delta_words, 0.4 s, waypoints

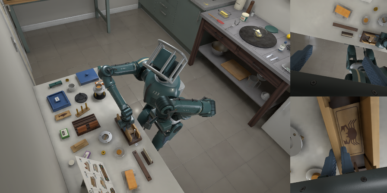R -24 1375 835, -1 100 0, 86 1 50, 12. L 139 899 542, 0 100 0, -50 0 87, 110. Base. Camera 1449, 7 76 64, 100 -9 0

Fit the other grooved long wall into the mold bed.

R left 1 down 5 away 2 tipaway 0 open 12 L left 1 B500500500
